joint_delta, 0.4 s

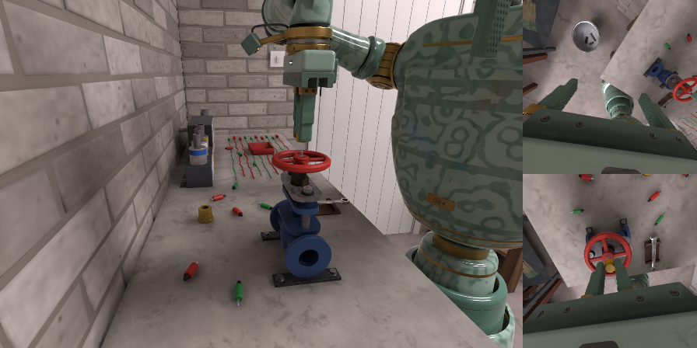R joints 120 22 -97 93 -107 109 -125, 495 -72 241, 1 0 -100, -34 -94 0, 19. L joints 133 39 -99 86 162 -131 95, 512 231 357, 0 0 -100, 0 -100 0, 110. Torso joints 269. Base. Camera 771 288 334, -45 -82 -35, -88 48 0

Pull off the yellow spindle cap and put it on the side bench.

R530611480563504513444490 L500500500499500500500500 B500500500
